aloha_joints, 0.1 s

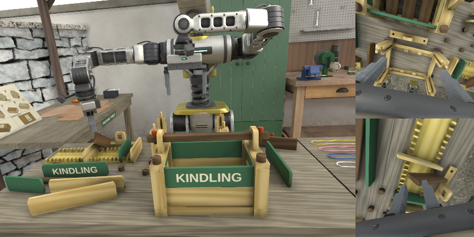R joints 100 85 -111 107 -90 85 -100, 341 -432 149, -11 -1 -99, -85 -52 10, 30. L joints 106 6 -92 88 -74 90 -99, 401 -46 290, 0 0 -100, 0 -100 0, 110. Torso joints 457. Base. Camera 1173 2 433, -95 -10 -30, -9 99 -7
[1.852, 0.111, -1.611, 1.528, -1.292, 1.574, -1.729, 1.00, 1.754, 1.489, -1.944, 1.868, -1.579, 1.487, -1.742, 0.27, 0.457, 0.000, 0.000, 0.000]

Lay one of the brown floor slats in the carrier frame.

[1.851, 0.111, -1.612, 1.528, -1.292, 1.574, -1.729, 1.00, 1.736, 1.483, -1.935, 1.861, -1.570, 1.500, -1.955, 0.27, 0.457, 0.000, 0.000, 0.000]
